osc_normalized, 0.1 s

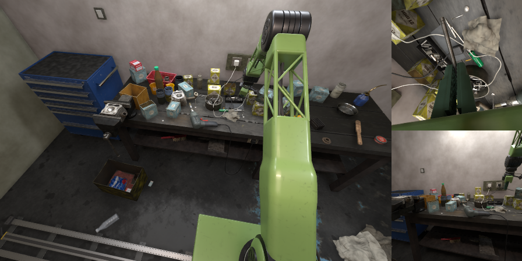R 1066 36 210, 34 3 -94, -91 27 -32, 5. Base. Camera 17 206 996, 64 11 -76, 17 -99 0

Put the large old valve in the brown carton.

[0.000, 0.000, 0.000, 0.000, 0.000, 0.000, 1.00, 0.000, 0.037, 0.001]
